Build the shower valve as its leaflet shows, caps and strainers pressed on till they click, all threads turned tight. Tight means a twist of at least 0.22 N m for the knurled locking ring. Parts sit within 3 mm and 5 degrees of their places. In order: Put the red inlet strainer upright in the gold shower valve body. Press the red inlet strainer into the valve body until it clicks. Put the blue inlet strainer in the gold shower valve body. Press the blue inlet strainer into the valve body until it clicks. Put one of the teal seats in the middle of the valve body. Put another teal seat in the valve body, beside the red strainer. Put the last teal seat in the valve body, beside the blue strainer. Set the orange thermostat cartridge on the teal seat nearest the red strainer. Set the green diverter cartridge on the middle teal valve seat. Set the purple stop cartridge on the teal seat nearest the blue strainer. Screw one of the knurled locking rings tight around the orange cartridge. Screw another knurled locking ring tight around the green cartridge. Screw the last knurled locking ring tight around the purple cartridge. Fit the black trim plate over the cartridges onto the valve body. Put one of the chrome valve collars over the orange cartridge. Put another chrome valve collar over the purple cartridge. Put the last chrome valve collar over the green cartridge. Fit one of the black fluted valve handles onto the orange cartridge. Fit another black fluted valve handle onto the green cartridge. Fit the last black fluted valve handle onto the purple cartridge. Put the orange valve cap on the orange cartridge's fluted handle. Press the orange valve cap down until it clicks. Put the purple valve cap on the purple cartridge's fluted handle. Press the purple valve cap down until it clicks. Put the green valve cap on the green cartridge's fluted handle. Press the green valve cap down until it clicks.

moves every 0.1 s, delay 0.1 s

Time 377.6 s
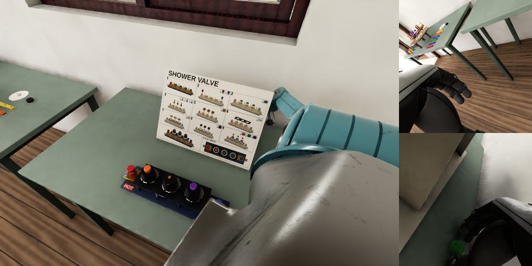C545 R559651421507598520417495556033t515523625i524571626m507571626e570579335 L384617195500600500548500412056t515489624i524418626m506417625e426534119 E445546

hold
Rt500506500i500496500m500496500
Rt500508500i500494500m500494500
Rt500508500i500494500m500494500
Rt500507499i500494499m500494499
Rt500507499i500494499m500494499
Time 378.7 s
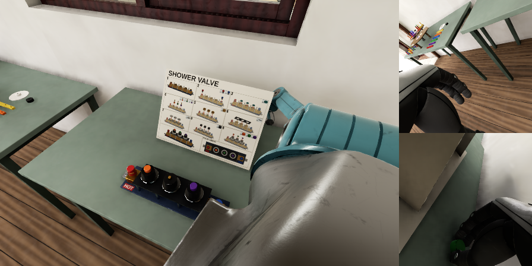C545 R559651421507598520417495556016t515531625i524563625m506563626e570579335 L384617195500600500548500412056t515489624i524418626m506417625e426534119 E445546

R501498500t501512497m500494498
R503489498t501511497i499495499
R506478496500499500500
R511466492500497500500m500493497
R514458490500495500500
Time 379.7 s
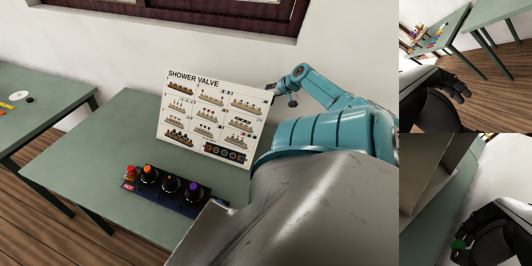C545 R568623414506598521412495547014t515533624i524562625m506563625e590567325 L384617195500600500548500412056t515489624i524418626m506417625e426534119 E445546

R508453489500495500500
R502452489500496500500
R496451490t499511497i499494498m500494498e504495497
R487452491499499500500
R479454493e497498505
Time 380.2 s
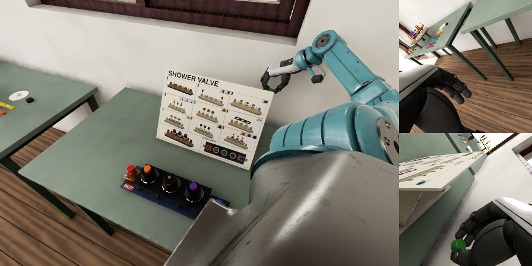C545 R571597408504598521409495540014t515533624i524562625m506563625e595561322 L384617195500600500548500412056t515489624i524418626m506417625e426534119 E445546

R470459494500500500500
R463463493
R458472487500499500500
R455482480499496500500
R455492474499493501500
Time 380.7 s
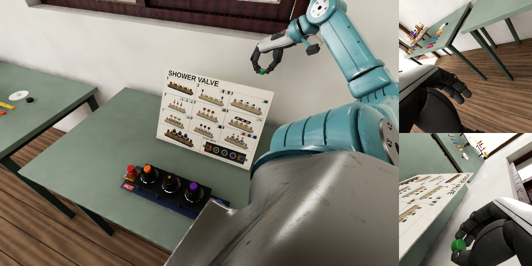C545 R554576403504598521408495540014t514533624i524562625m506563625e594559325 L384616195500600500548500412056t515489624i524418626m506417625e426534119 E445546

R456499470500491501500
R459505467500489501500e502504495
R461509465500488500500e503501495
R462512463499487500500
R463514463499487501500
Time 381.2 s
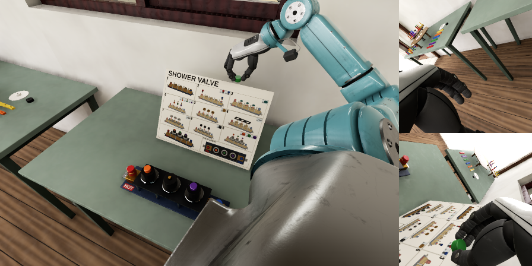C545 R531576387501598522403495524014t514533624i524562625m506563625e594560324 L384617195500600500548500412056t515489624i524418626m506417625e426534119 E445546

R464516463500487501500t502511496
R466518462500486501500
R467518462499486501500
R467519463499486500500e498496505
R467520463500486500500e497493508
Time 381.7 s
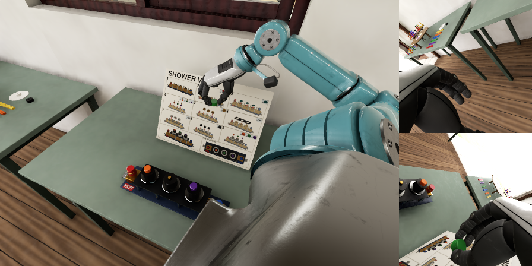C545 R510585365494598521400495497014t515533624i524562625m506563625e594562324 L384617195500600500548500412056t515489624i524418626m506417625e426534119 E445546

R467521462500486501500e495493510
R468522463499487501500
R468522463499487500500
R468524464500487500500
R469526466500487501500
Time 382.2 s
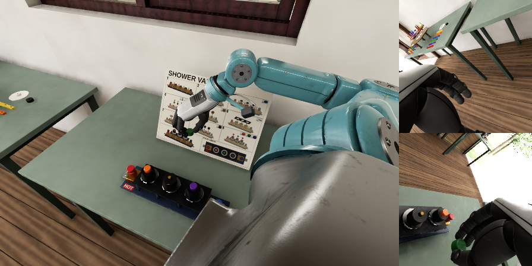C545 R494596346490598519403495475014t515533624i524562625m506563625e590557330 L384617195500600500548500412056t515489624i524418626m506417625e426534119 E445546

R471528468500488501500
R474529471500489501500
R482527480500492500500
R490522490500496500500
R496513496
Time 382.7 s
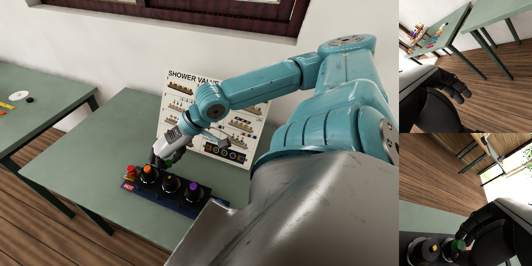C545 R480610330487598517411495456014t515533624i524562625m506563625e574541346 L384617195500600500548500412056t515489624i524418626m506417625e426534119 E445546

hold
hold
hold
hold
hold
R502507500499500500500
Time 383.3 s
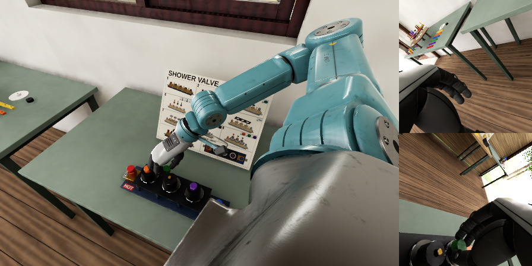C545 R479614329486598516411495455014t515533624i524562625m506563625e570538349 L384617195500600500548500412056t515489624i524418626m506417625e426534119 E445546

R503513500498500499500
R503515500498500499500
R502514500e490494505
R502511499e491495504
R502507499
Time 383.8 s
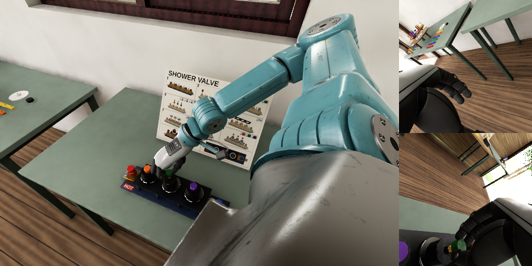C545 R480620329487598514411495455014t515533624i524562625m506563625e566536350 L384617195500600500548500412056t515489624i524418626m506417625e426534119 E445546

R500504500t501510497m500493497
R499503500
R498502500e493496504
hold
hold
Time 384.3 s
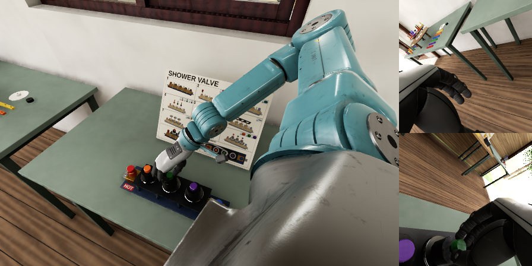C545 R480622329487598514411495455014t515533624i524562625m507562625e563535351 L384617195500600500548500412056t515489624i524418626m506417625e426534119 E445546

R501500499
R502500499
R502500500
R501501502
R499501502
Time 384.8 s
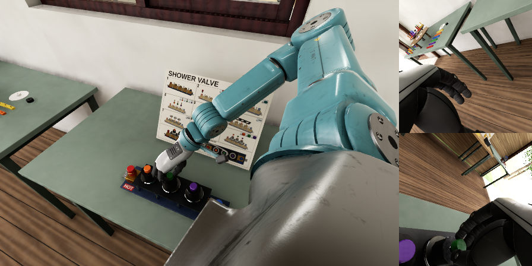C545 R480622329487598514411495455014t515533624i524562625m507562625e564535351 L384617195500600500548500412056t515489624i524418626m506417625e426534119 E445546

R499502501
R499503500
R500504500
R500505500
hold
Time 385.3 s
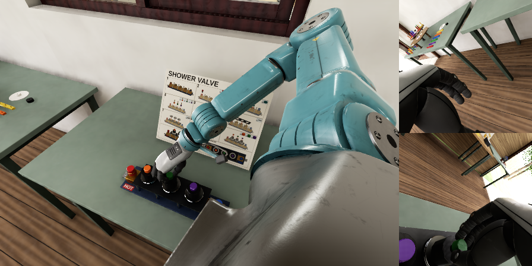C545 R480623329487598514411495455014t515532624i524561624m506562624e563536352 L384617195500600500548500412056t515489624i524418626m506417625e426534119 E445546

hold
hold
R501501500
hold
hold
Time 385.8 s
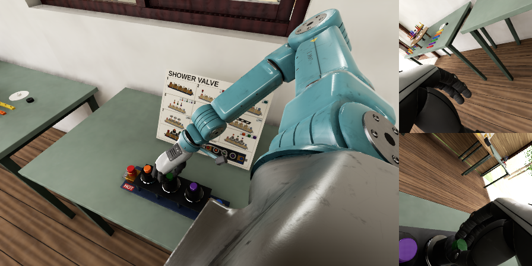C545 R480624329487598514411495455014t515532624i524561625m507562625e563536352 L384617195500600500548500412056t515489624i524418626m506417625e426534119 E445546

Rt500508498i500497499m500496498
Rt500503500i500499500m500498500
Rt500499500i500501500m500501500
Rt500499500m500501500
Rt500498500i500502500m500501500
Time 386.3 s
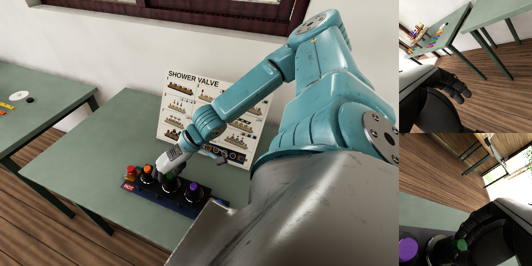C545 R480624329487598514411495455016t515532624i524562625m507563625e563536352 L384617195500600500548500412056t515489624i524418626m506417625e426534119 E445546

Rt500497500i500502500m500502500
Ri500503500
Rm500502499
Ri500501500
Rt500499500
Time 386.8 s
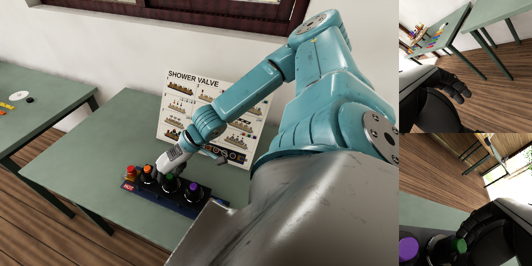C545 R480624329487598514411495455022t515528624i524565625m507566625e563536352 L384617195500600500548500412056t515489624i524418626m506417625e426534119 E445546

R499498500499499500500i500501500m500500501
R498491499499499499500t500498500m500500501
R496485499498500498500e490481501
R494488498495500496500e476473504
R491494497493499494500e460464506
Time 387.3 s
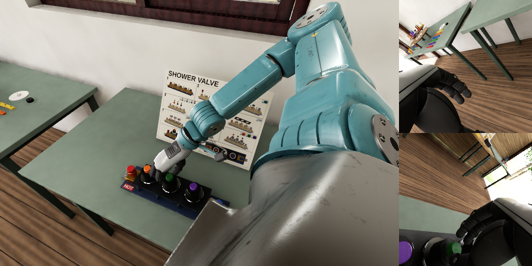C545 R479620329489599511411495454025t515527624i524566625m507567625e558528353 L384616195500600500548500412056t515489624i524418626m506417625e426534119 E445546

R489499497493499493500e447461504
R490501497493500493500i500501500
R493504498495501495500m500501500
R496506499498500498500
R499508500499500499500
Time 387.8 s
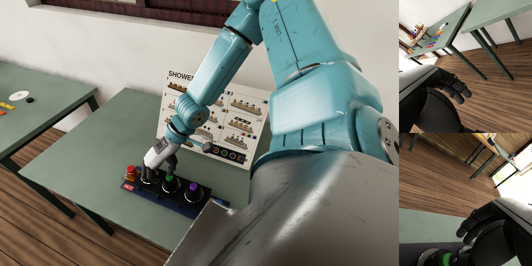C545 R475620327499600500411500455026t515527624i524567625m507567625e534514353 L384617195500600500548500412056t515489624i524418626m506417625e426534119 E445546

R500509500
R501510500
R501513501
R502513502t501501501
Rt502503501
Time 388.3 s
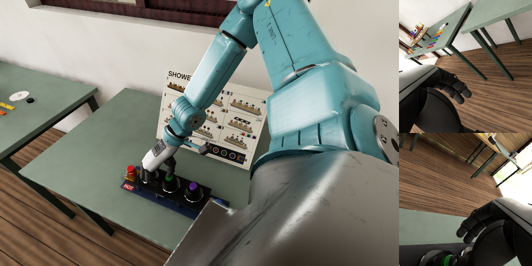C545 R474622327500600500411501455028t514524624i524567625m507568625e534516354 L384617196500600500548500412056t515489624i524418626m506417625e425534120 E445546

hold
Rt502503501
R502510502t502498501i500504501m500504500
R501496501499499501500t502491501i500510501m500510500
R502480502499501501500t503483500i500515500m500515500
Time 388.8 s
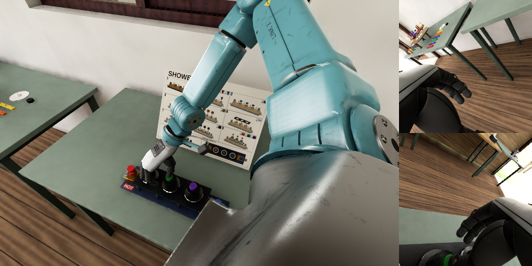C545 R474622327501600501411502455028t514525624i524568625m507569625e533516354 L384617196500600500548500412056t515489624i524418626m506417625e425534119 E445546

R512475511500507501500t501479500i500517500m500517500
R525482521500513501500t499481500i500518500m500517500
R531489527499516501500t499483500i500518500m500517500
R530491527499516501500t499484498i500516499m500518500e533488491
R524493521500513500500t500489498i500511499e524490491
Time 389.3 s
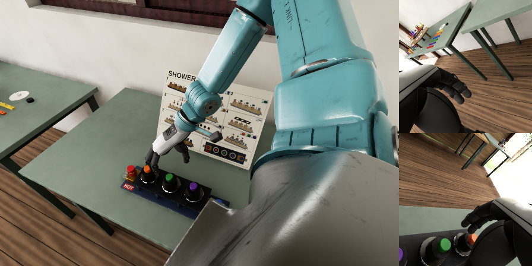C545 R484612336500600500404500472086t515496625i524598626m507596626e544502347 L384617195500600500548500412056t515489624i524418626m506417625e425534119 E445546

R517495515500510500500e515492493
R509497508i500502499
hold
R500500501
Ri500503499
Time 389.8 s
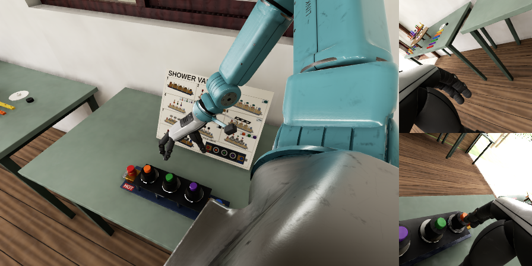C545 R491610341499600499401499484096t515488623i524603625m507606626e548500345 L384616195500600500548500412056t515489624i524418626m506417625e426534119 E445546

hold
hold
hold
hold
hold
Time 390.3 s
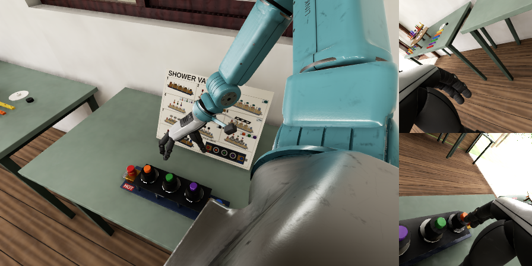C545 R491610341500600499401500483096t515488623i524604625m507606626e547499345 L384617195500600500548500412056t515489624i524418626m506417625e426534119 E445546

hold
hold
hold
hold
hold
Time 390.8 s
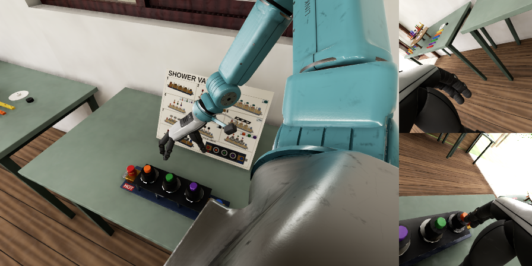C545 R491610341500600499401500483096t515488623i524604625m507606626e547499345 L384617195500600500548500412056t515489624i524418626m506417625e426534119 E445546

done
